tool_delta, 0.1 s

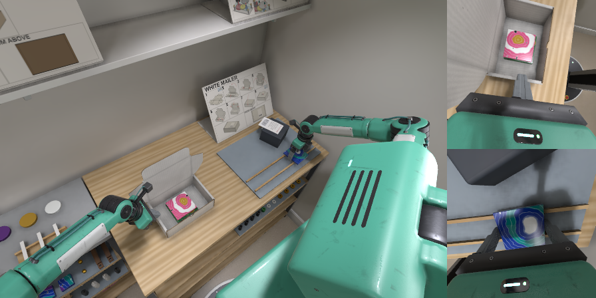R 445 951 776, 0 100 1, 74 0 67, 95. L -183 865 383, 39 86 32, 64 0 -77, 0. Base. Camera 1799, 6 77 63, 100 -8 0

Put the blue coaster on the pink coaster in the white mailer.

R501500475500500500492 L500500500500500500501 B500500500
